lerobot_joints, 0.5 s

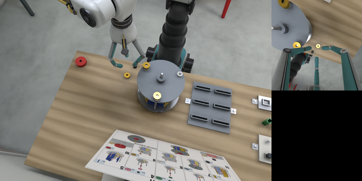R joints 100 45 -87 114 -84 94 -17, 436 -108 147, 0 0 -100, -7 -100 0, 44, tips 0 -29 199, 24 14 199, -25 14 199. Torso joints 293. Camera 782 75 738, -37 -17 -91, -35 94 -3
{"j1.pos": 100.1, "j2.pos": 44.6, "j3.pos": -87.3, "j4.pos": 113.7, "j5.pos": -84.1, "j6.pos": 94.4, "j7.pos": -16.6, "grip.pos": 25, "thumb_x.pos": 0.0, "thumb_y.pos": -28.9, "thumb_z.pos": 199.5, "index_x.pos": 24.4, "index_y.pos": 14.1, "index_z.pos": 199.3, "middle_x.pos": -24.9, "middle_y.pos": 14.3, "middle_z.pos": 199.0, "t1.pos": 292.8}

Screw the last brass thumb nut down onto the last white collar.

{"j1.pos": 90.6, "j2.pos": 47.6, "j3.pos": -91.4, "j4.pos": 116.3, "j5.pos": -94.6, "j6.pos": 87.3, "j7.pos": -37.4, "grip.pos": 26, "thumb_x.pos": 0.0, "thumb_y.pos": -28.4, "thumb_z.pos": 199.3, "index_x.pos": 24.1, "index_y.pos": 13.9, "index_z.pos": 199.2, "middle_x.pos": -24.3, "middle_y.pos": 13.9, "middle_z.pos": 198.9, "t1.pos": 292.6}
